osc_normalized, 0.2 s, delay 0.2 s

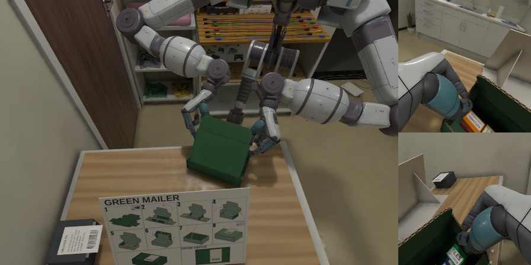R 613 -138 128, 60 41 -69, 55 -83 -2, 0, tips 23 46 152, 25 68 155, 9 54 80. L 607 64 128, 61 -38 -69, -53 -85 1, 0, tips 24 -47 153, 25 -69 155, 9 -54 81. Base. Camera 1091 73 818, -56 -24 -79, -40 91 1

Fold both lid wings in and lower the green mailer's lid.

[0.027, -0.006, -0.067, -0.029, -0.079, 0.039, 0.99, 0.000, 0.000, 0.000, 0.000, 0.000, 0.000, 0.000, 0.000, 0.000, 0.021, 0.006, -0.068, 0.040, -0.077, -0.034, 1.00, 0.000, 0.000, 0.000, 0.000, 0.000, 0.000, 0.000, 0.000, 0.000, 0.000, 0.000, 0.000]
